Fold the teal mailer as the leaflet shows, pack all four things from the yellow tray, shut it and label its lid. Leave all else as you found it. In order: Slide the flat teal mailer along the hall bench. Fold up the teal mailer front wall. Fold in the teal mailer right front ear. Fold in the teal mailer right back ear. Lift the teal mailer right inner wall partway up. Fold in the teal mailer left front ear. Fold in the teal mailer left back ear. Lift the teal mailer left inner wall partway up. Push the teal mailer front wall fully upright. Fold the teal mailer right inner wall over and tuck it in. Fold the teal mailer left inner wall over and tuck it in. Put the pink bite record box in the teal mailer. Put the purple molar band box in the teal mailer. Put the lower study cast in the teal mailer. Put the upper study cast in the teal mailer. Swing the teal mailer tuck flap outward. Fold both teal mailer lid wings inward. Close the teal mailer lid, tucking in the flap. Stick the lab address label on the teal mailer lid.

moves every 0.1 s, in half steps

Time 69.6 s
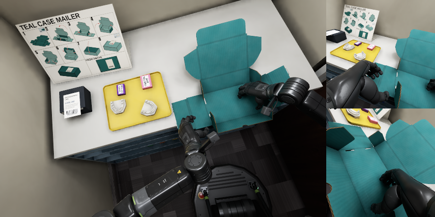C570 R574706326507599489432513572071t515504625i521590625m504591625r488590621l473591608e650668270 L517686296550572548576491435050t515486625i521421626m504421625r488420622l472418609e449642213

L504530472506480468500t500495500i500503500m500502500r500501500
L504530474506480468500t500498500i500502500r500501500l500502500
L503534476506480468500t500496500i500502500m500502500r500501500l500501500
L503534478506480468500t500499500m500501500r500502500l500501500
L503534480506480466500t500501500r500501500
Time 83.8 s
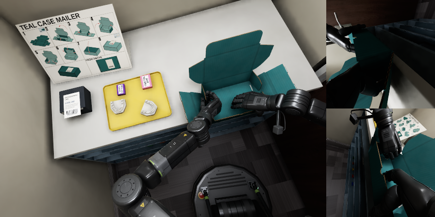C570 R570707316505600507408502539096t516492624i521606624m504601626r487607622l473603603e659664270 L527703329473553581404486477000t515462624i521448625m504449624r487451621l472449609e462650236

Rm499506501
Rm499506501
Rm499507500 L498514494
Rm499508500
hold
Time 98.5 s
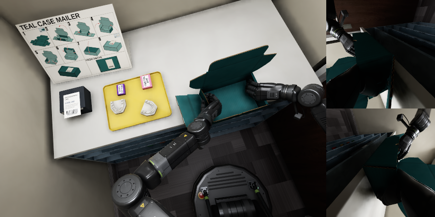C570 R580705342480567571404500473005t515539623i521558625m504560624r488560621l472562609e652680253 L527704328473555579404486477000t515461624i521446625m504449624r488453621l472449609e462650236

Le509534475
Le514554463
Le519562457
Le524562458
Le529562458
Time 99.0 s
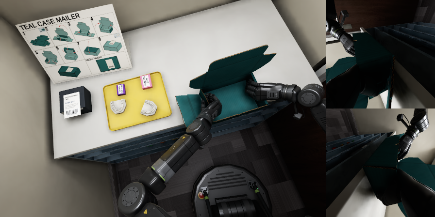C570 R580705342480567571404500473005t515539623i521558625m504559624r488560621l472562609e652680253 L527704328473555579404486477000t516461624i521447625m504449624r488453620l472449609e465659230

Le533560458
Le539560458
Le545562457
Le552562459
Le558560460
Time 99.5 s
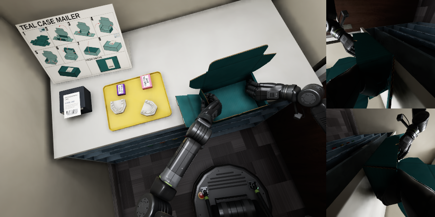C570 R580705342480567571404500473005t515539623i521558625m504559624r488560621l472562609e652681253 L527704328473555579404486477000t516461624i521447625m504449624r488453620l472449609e475673222

Le566558462
Le574554463
Le580550467
L498508504504500502500e569540474
Le539522484
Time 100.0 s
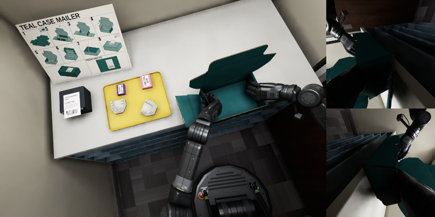C570 R580705342480567571404500473005t515539623i521558625m504560624r488560621l472562609e652680253 L527704328473555579404486477000t516461624i521447625m504449624r488453620l472449609e492685215

hold
hold
hold
L500502504500500500500
hold
R502538498
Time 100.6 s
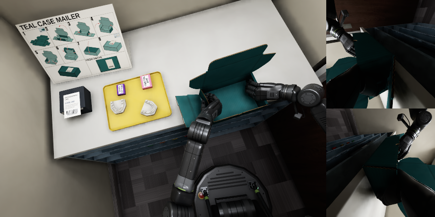C570 R580705342480568571404500473005t515539623i521558625m504560624r488560621l472562609e652680253 L527704328473557578404486476000t516461624i521447625m504449624r488453620l472449609e494686215

hold
L500500504500500500500
hold
hold
hold
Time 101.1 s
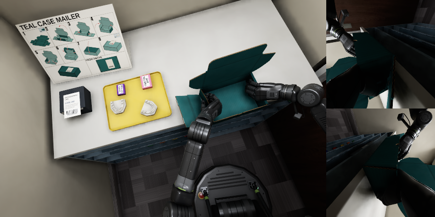C570 R580705342480568571404500473005t515539623i521558625m504560624r488560621l472562609e652680253 L527704328473557578404486476000t516461624i521447625m504449624r488453620l472449609e494686215

R502534498 L498504504504502502500t498490497i499509497
R502532498 L496506504506502502500t499496499i500503499m500501500r500501500
L496506504506502502500t500501500i500499500m500499500r500499500
Lt500501500r500499500l500498500
Lt500502500i500499500m500498500r500498500l500497500
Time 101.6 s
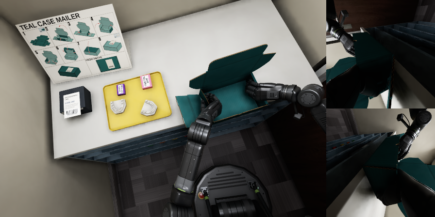C570 R580705342480567572404500473005t515539623i521558625m504560624r488560621l472562609e652680253 L527704328473555579404486476002t516463624i521445625m504448624r488452621l472448609e494686215

Lt500502500i500498500m500497500r500497500l500496500
Lt500503500i500497500m500497500r500497500l500497500
hold
hold
Lt500502499i500499500m500498500r500498500l500499500
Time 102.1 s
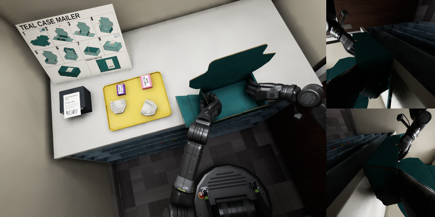C570 R580705342480567571404500473005t515539623i521558625m504560624r488560621l472562609e652681253 L527704328473555579404486476008t516466624i521442625m504445624r488449621l472444609e494686215

Lt499504500i500497500m500494501r500491500l500494500
Lt499504500l500494500
Lt499504500m500496501r500492501l500493500
L500504502t499505500i500496500m500496500r499493501l500494500
L504490498t499504500l500495500
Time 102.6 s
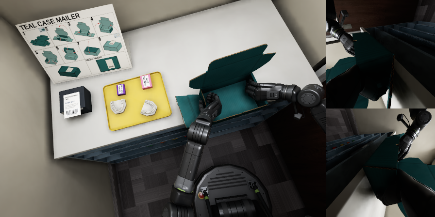C570 R580705342480567571404500473005t515539623i521558625m504560624r488560621l472562609e652681253 L527704328473555579404486477020t515473624i521437625m504438625r488437621l472435609e494686215

L507470492t499504500i500496500m500496500r500496500l500496500
L511450485i500498500r500498500
L511440479t500502500i500497500m500496500r500497500l500497500
L510436473500500498500t501500500
R506530500 L504434468498498494500t501501500i500496500m500496500r500496500l501496500e496500494
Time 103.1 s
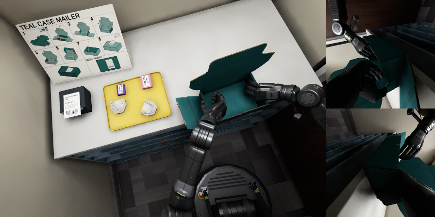C570 R580705342480567571404500473006t515539623i521559625m504560625r488560621l472562609e652681253 L529691322473554580404487477028t515476624i521433625m504432625r487433622l472431609e492685214

L492436460491496483500e489498491
L479442457484496473500t500502500i500496500m500497500r500496500l500496500e479494487
L471452458482496467500
L470464462482496465500t500503500i500497500m500497500r500497500l500497500
L472474462480496465500r500497500
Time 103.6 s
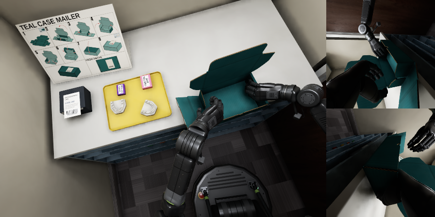C570 R580705342480567571404500473006t515539623i521559625m504560625r488560621l472562609e652681253 L523678310486569571404508474036t515479624i521428625m504428625r487428622l472426609e487684210

L471484460480498467500t500503500i500497500m500497500r500497500l500497500
L473498456478502469500t500503500i500497500m500497500r500497500l500497500
L475506453476508469500m500497500l500497500
L475512453476510469500t500504500i500497500m500496500r500496500l500496500e482492463
L473518456478510471500r500497500
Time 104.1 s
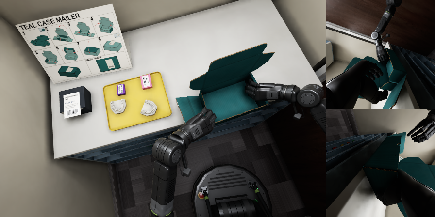C570 R580705342480567571404500473006t515539623i521559625m504560625r488560621l472562609e652681253 L517679297510582556408529474045t515483624i521424625m504423625r487423622l472421609e481681201

L469528456484502475500t500505500i500495500m500496500r500495500l500496500
L464536460495490480500t500502500i500497500m500498500r500498500l500498500
L462544464505478486500t500504500i500496500m500497500r500497500l500497500
L466546472515472489500t500502500
L472546476520470493500t500503500i500497500m500497500r500497500l500497500
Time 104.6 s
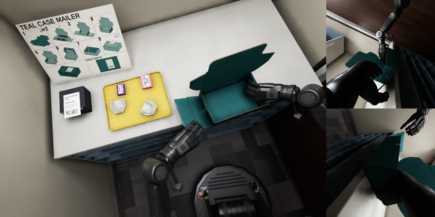C570 R580705342480567571404500473006t515539623i521559625m504560625r488560621l472562609e652681253 L508689287515578560418544464054t515487624i521419625m504419625r487418622l472416609e486683183

L475548480520468495500
L479550481518466493500t500502500i500498500m500498500r500498500l500498500e594514434
L481550483513464489500t500502500m500498500r500498500e595510446
L487548487507466486500t500502500i500498500m500498500r500498500l500498500e571500454
L493544490501466482500t500502500m500498500r500498500e544492459
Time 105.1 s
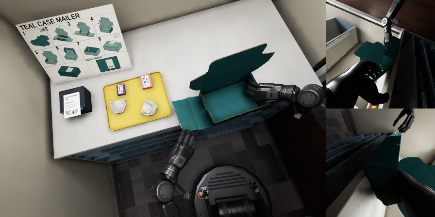C570 R580705342480567571404500473006t515539623i521559625m504560625r488560621l472562609e652680253 L503701283502570572436556448060t515490624i521416625m504416625r487415622l472413609e507685167

L498540496497468480500t500502500i500498500m500498500e528490464
L502534498493468480500t500502500m500498500r500499500l501499500e522490471
L504530502493468480500e521492477
L506524504493470480500e519494481
L506516506495480488500e513496489
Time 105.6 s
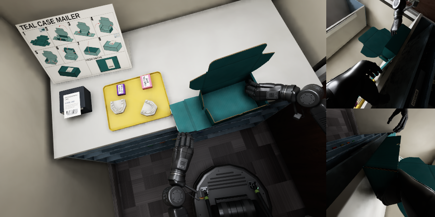C570 R580705342480567571404500473006t515539623i521559625m504560625r488560621l472562609e652681253 L503709282496573568463562431063t515492624i521414625m504414625r487413622l473411609e512683160

hold
L502500504498498500500
hold
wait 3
Lm499499500
L502502506
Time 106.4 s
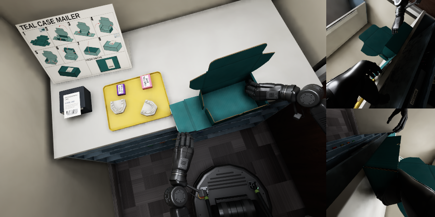C570 R580705342480567571404500473006t515539623i521559625m504560625r488560621l472562609e652680253 L503709282495574567464561430063t515492624i521414625m504414625r487413622l473411609e513683160

hold
hold
hold
L496510532500490496500l499499500e495510520
L492518561500480492500t500499501i500501500m500501501r500501500e497522544
Rt501513496r500499500 L489514577500482492500m501500501e492526559
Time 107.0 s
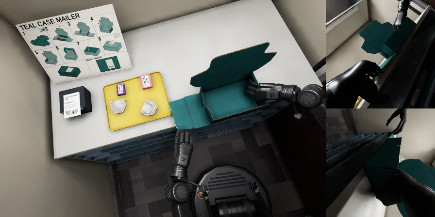C570 R580705342481567572403501474006t516537624i521557624m504558624r488560621l472562609e652681253 L502711287493574567471562428062t514492624i521414625m503416625r487413622l472411609e513685164

L490504571502490496500m501500501r500502500l500501500e479518555
L491486551502508506500t501499500l501503500e442502536
Rr500499500 L496470528503524516500i500501500m500498500l501501500e411486517
L497462516501532520500i500502500m500499500l500501500e395474512
L499460516501534520500t500494500i499504500m500501500r500501500l500501500e401470518
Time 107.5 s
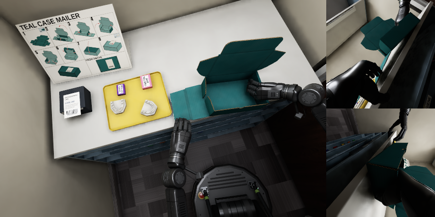C570 R581705343481567572403500474007t517535625i521556624m504558624r488559621l472562609e652680253 L501707298494572569460561432058t515491625i521419625m504417625r487415622l473413609e497685173

Rr500499500 L503462520501534518500t500489499i500504500m500503500l500502500e412470527
L507462524499536520500t500499500i500497500m499500500r500502500e422472537
L510466527497536518500m500499500l500501500
Rr500499500 L512466531495536518500t500504500i500492501m500499500r500502500l500501500
L514470535493536516500i500492501
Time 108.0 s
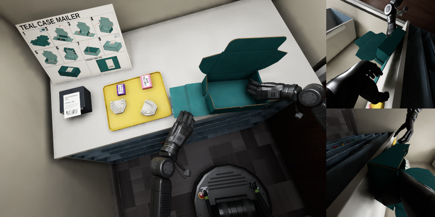C570 R581705343480567572404500473008t517534625i521556624m504558624r488558621l472562609e653680253 L502698302502572569435553446052t515488625i521423625m504418625r487417622l473415609e478678183

L518468539493536516500m500501500l500501500
Rt500518494r500499500 L525470541491536517500i501490500
L535466544491536517500t500499500m500502500r500502500l500502500
L545456547489532515500i501485501
Rr500499500 L549448547489524517500t500498500i500494500m500502500r500502500
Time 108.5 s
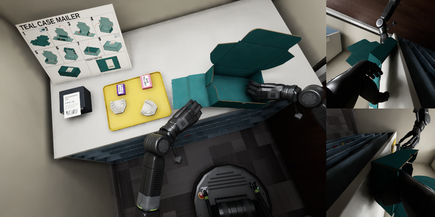C570 R581706343479565573404500473009t516533625i520556624m504558624r488556621l472562609e653681252 L509689312511578561413537468052t515487624i522420625m504420625r487419622l473418609e469672203

L559452542487514519500t500496500i499502500m501500500l500501500
L566462538487504519500t500491499i499506499m500501500r500501500l500501500
L568482536489500517500t500487499i499506500m500502500r500501500
L564502534493500512500t500501500i499494501m500500501r500501500l500501500
L556528533497500510500i499488502
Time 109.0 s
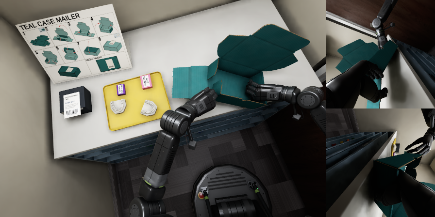C570 R581706343480564575404501474010t518532625i520556624m504558624r488556621l472562609e653681251 L522681320502584554407521470031t515477624i521434623m503429623r487421622l473419609e471669223

L552554527494500508500t500506501i499485503m501493503r500502500l500502500
L547578521487504509500t500503500i499481503m503490503r500501500l500501500
L545590513479506509500t500499500r501502500l500502500
R506504508500500500500 L508500507500500502500t500496500i501481502m503491502r501504500l500504500 B500500500
Li501479502m503490502
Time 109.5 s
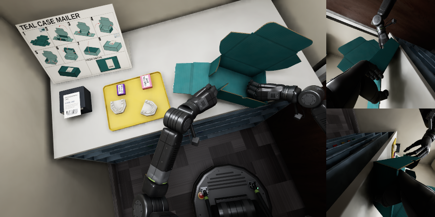C570 R582706343480565573404501473012t518528626i520553623m504558624r488556621l472562609e653681252 L523682323503583556408524468036t515482624i520434624m502429625r487423622l473422609e473670224

Li501479502m504492502
Rt498520494r500499500 Li501483501m505496501
Ri500497499 L510506499i501482501m505497501
Lm504498501
Li499483501m504500501
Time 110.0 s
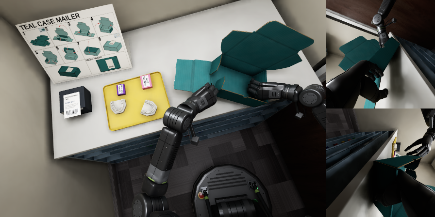C570 R583706344481565574403501474011t519530626i520554623m504558624r488555621l472562609e654681252 L522682324501583556408523468039t515479624i522428625m504423626r488426622l473424609e472670224

Ri500498499 L512508499498502502500i499483501
L510512499i499494501m501501500
Rt497521494 L502524502i499496500m500505499
L496536502i498495500
R494506496502498502500 L490542503m501504499
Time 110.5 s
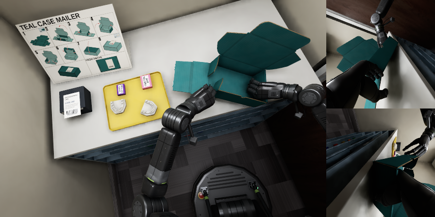C570 R583705345482566573403501475012t519529626i520554623m504558624r488555621l472562609e653680252 L521685324501583556408523468037t515479624i521428625m503427625r488426622l473424609e472670223

L488544503i498493501
L488544503
Rt497523493i500499500 L490546503
Rt497524493i500501501 L492546502m503501500
L492546502i498498500
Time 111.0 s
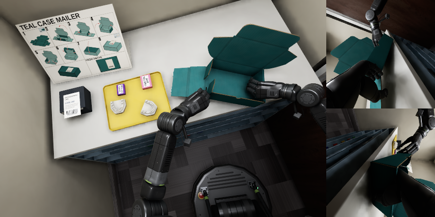C570 R582705345485567573402502478013t520528626i520554623m504558624r488555621l472562609e652681253 L516694324502583556408524468039t515479624i521424626m504428625r488426622l473424609e472671220

L492548502
L494542502i499500499m502499500
L500528502i500502499m501498500
Li500504500
Lm500497501
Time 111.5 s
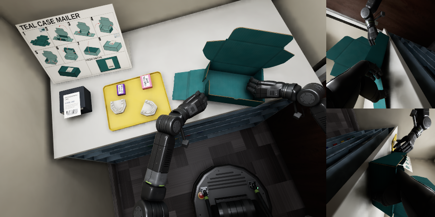C570 R582704345486567573402502479014t520527627i520554624m504558624r488555621l472562609e652680253 L515700324502583556408523469038t515479624i521424625m505429624r488426622l473424609e473672219

Li500503500
Li500503500m500497502
R502500502500500500500 L502500502500500500500m500496502
Li501500500m499496502
hold
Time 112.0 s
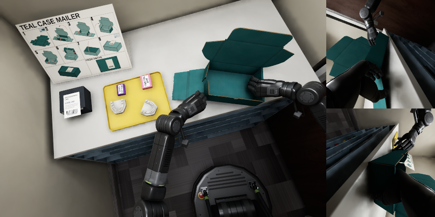C570 R583704346489569572402503482010t518532626i520555624m504558624r488555621l472562609e651680254 L515700325502583556408523469037t515479624i521427626m505428625r488426622l473424609e472672218

Rt499519494i500497499 Lm499496501
Lm499495501
L498498496i500501500
Ri500498499 L484494493
L475478489m499497501r500501500l500501500
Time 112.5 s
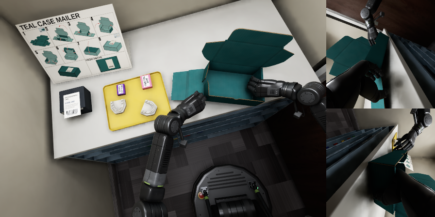C570 R583704346488568573402503481009t518533626i520555624m504558624r488555621l472562609e652680254 L513699324502583556408523469039t515479624i522427625m504424626r488426622l473424609e472672218

L473450488
Rt499517494i500497499 L483428489498498498500t500498500i499502500m500501500
Ri500495498 L492420493498494498500t500493499i499504500m501503499
Rt498512496i500492497 L504432496494486494500t500499500i499500500m501504499
L514452499491476489500
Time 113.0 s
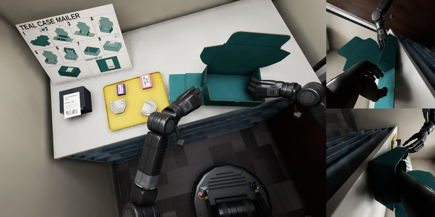C570 R582704345486568572402502479006t518537624i521559625m504558624r488555621l472562609e652680253 L509683322500584553411524462033t515476624i521429625m504427625r488427622l473425609e466666218

Rt499511496i500490497r500499500 L522472501487470485500i500498500m500502500r500501500
L524480501485468485500
L524484501485466485500
Rt501512496i499490496 L524486501485466485500
L524488503485466485500l500501500
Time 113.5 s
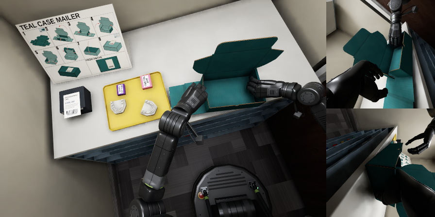C570 R582704345486568572402502479006t517537624i521557624m504558624r488554621l472562609e652680253 L515679322498591542429528436035t515478624i521428626m504428625r488428622l473425609e470669220

L524488503485468485500
L526490502485468485500
L526490502485466485500
L526490502485466487500
L528492502483466487500
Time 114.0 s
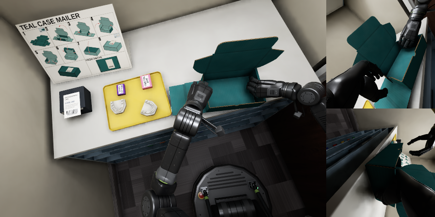C570 R582704345486568572402502479006t517537624i521557624m504558624r488554621l472562609e652680253 L521677322500596529455526415035t515478624i521428626m504428625r488428622l472426609e479674226

L532492502483468487500m500501500
Rt502512496r500499499 L534492502481468487500
L542494503479468491500
L555498507478470493500
L571506512476474497500
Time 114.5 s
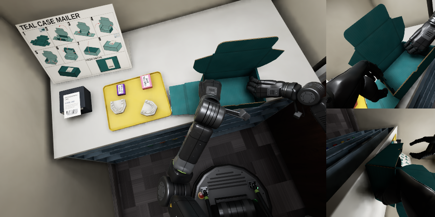C570 R582704345486568572402502479006t517537624i521557624m504558624r487554621l472562609e652680254 L530677322502599514479514403034t515478624i521428626m504429625r488428622l472426609e491676236

L589518519472480502500e571482572
L581518519478488505500e550476561
L545510511488494505500e522482535
Le503494510
R500502498t502511497 L498498496
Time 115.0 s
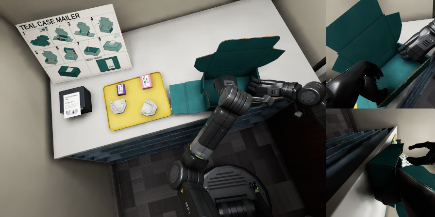C570 R582704345486568572402502479006t518537624i521557624m504558624r488554621l472562609e652680254 L544680325499600499490499401034t515478624i521428626m504429625r488428622l472426609e502672248

L498498496
hold
Rt502513496i499490496m500499500
L500498498
L500498494
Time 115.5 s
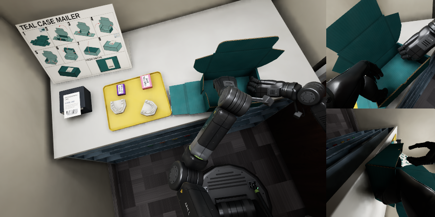C570 R582704345486568572402502479005t518537625i520557624m504557624r488554621l472562609e652680254 L544680325499600499490499401034t515478624i521428626m504429625r488428622l472426609e501673248

hold
hold
hold
L507500480500486500500i500501500e496502494
L514506463500474500500r500501500l500501500e493506488
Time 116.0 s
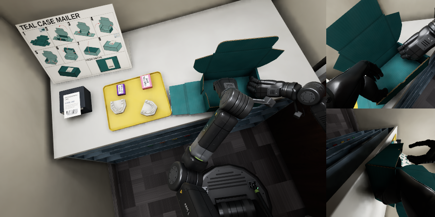C570 R582704345486568572402502479005t518537625i520557624m504557624r488554621l472562609e652680254 L544680322500600499495499400034t515478624i521429626m504429625r488428622l472426609e501673247

L515518457500470500500t500495499i500503499m500502499e501514482
L514530461500474500500t500498500i500502500m500502500r500502500l500502500e509520475
L511542475500484500500t500497500i500502500m500501500r500502500l500502500e506522474
L505546490t500493499i500504500m500502500r500503500l500503500
L500550498t499500500i501500500m499500500
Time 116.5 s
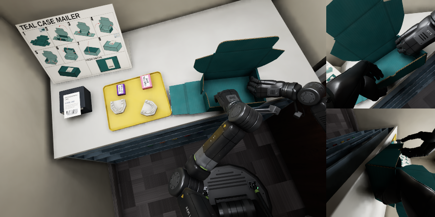C570 R582704345486568572402502479005t518537625i520557624m504557624r488554621l472562609e652680254 L547689316500600500510500401025t515472624i521433625m504431625r488431622l472429609e501677241

L498544500t500495499i500503499m500502499
L498528500t500502501i500500501m500501500
L500510498t500497500i500502500
Lt501493498i500504499m500502500
Lt500499500i500503500m500502500r500503500l500503500
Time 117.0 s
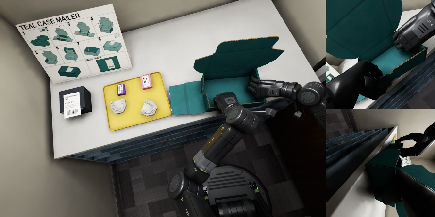C570 R582704345486568572402502479005t518537625i520557624m504557624r487554621l472562609e652680254 L547695316500600499510500401018t516468623i521436625m504433625r488432622l472430609e501679238

Lt500498500i500504500m500504500r500505500l500505500
Lt499500501m500504500r500505500l500505500
Li500505500m500504500r500505500l500506500
Lt500498500m500504500r500505500l500506500
Lt500497500i500504500m500504500r500505500l500506500
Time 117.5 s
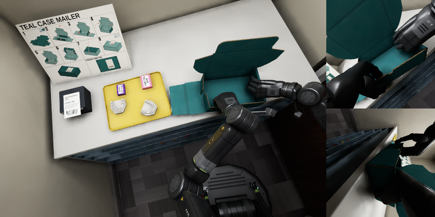C570 R582704345486568572402502479005t518537625i520557624m504557624r487554621l472562609e652680254 L547695316500600500510500401012t515467624i521441625m504439625r488440622l472439610e501679238

Li500501500m500504500r500505500l500506500
Lt500497500i500499500m500504500r500505500l500506500
Lt500497500i500499500m500504500r500505500l501505500
Lt500497500m500505500r500500499
Lt500497500m500505500r500499499
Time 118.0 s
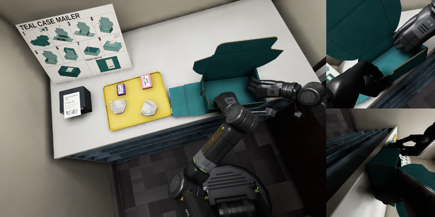C570 R582704345485568572402502479005t518537625i520557624m504557624r487554621l472562609e652680254 L547695316500600500510500401005t515462624i521441625m504445626r488445622l473446610e501679238

Lt500497501m500500499
Lt500497500m500499499
Lt500496500
Lt500496498i500503499m500503499
Lt501490496i500506498m500505499
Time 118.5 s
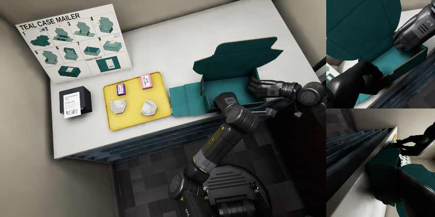C570 R582704345485568572402502479005t518537625i520557624m504557624r487554621l472562609e652680253 L547695316500600499510500401001t515459624i521442625m504444625r488444621l473446610e501679238

Lt501485494i499508497m500506498r500501500l500501499
Li499507498
Li500505498
Li500505498m501506497r500502499
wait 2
R506502496504498502500t503514495i500487495r500498499 L507502492500496500500
R509502491m500499499 L515506483500492500500
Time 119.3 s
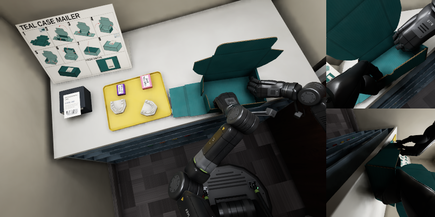C570 R582704345485567572402501478005t518537625i520557624m504557624r487554621l472562609e652680253 L547695315500600499512499401000t515458624i521445624m504445625r487445621l473446609e501679238

R513504487506496504500 L521508477500490500500
R513504485506496504500t503515495 L521506477500490500500
R509504483506494504500 L521506477500490500500e510506493
R505506484 L517504477500488500500e504502498
R503506484506496504500 L515502475500488500500e500500498
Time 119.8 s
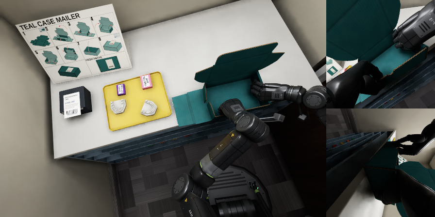C570 R584704342481565574403500475005t517536625i520556624m504557623r487555621l472562609e656681250 L552697310500600500520500402000t515458624i521445624m504445625r487445621l473447609e504681236

R501506484506496504500 L513502475500490500500e500502500
L509500483500494500500
hold
R502506496
hold
hold
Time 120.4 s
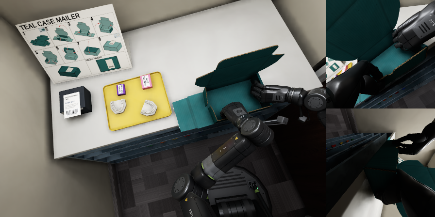C570 R584704340478563575404499473005t517536625i520556624m504557623r487556621l472562609e657681249 L553697307500600500524500403000t515458624i521445624m504445625r487445621l473447609e504681236

R500508496
R500514496
R500520496t505517494r501496498
R500524496
R500526496
R502526496t500520493i500495499r501499500
